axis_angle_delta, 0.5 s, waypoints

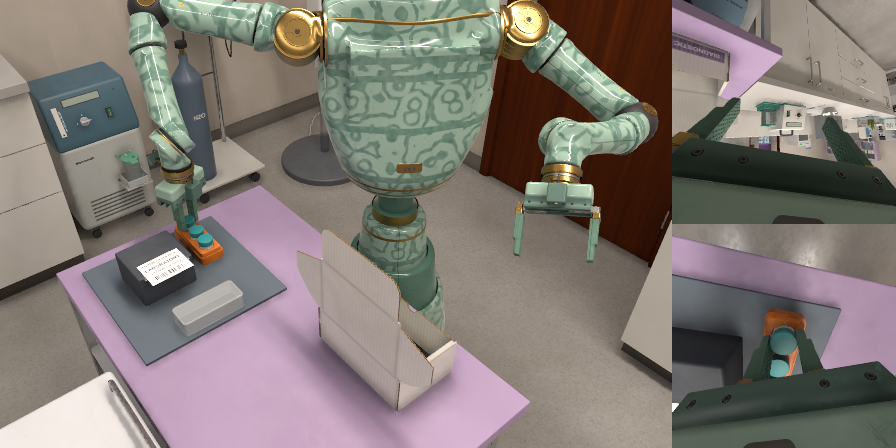R 200 -511 57, 1 -1 -100, -86 52 -1, 31. L 534 184 204, 75 -24 -62, 45 87 21, 110. Base. Camera 1311 -248 911, -78 5 -62, 7 100 -1

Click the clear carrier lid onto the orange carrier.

right position: 0.1 0.0 1.5; rotation: -0.29 -0.18 0.94 0.2; gripper: 4.6
left position: 0.0 0.0 0.0
base: 0.0 0.0 0.0
